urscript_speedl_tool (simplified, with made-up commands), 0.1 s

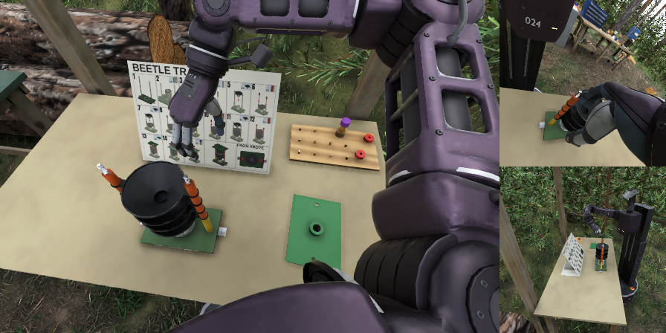R -78 315 258, 10 99 -8, -66 0 -75, 54, tips 13 6 105, 20 73 105, 6 73 105, -9 34 56, -18 33 50. Base. Camera 630, 0 84 54, 100 0 0

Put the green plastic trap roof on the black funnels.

speedl(in_tool([0.178, -0.106, 0.175, 0.01, -0.15, -0.28]), a=5)
rq_move(84)
set_thumb([0.000, 0.000, 0.000])
set_index([0.000, 0.000, 0.000])
set_middle([0.000, 0.000, 0.000])
set_ring([0.000, 0.000, 0.000])
set_little([0.000, 0.000, 0.000])
set_base([0.000, 0.000, 0.00])
